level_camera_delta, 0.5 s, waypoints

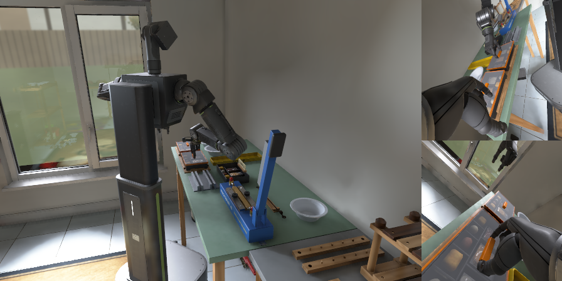R -114 590 1490, 0 100 0, -24 0 97, 31, tips 13 8 104, 13 66 105, 5 37 54, -9 36 48, -18 34 44. L -325 511 1722, 0 100 0, -90 0 44, 37, tips 13 -5 105, 13 -73 106, 5 -36 62, -8 -34 55, -18 -33 50. Base. Camera 652, -1 32 95, 100 2 0

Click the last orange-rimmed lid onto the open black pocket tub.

R501499499499500499485t500504501i500499501m500499505r500499504l501499504 L500500500499501501499t500500500i500500500m500500500r500500500l500500500 B500500500
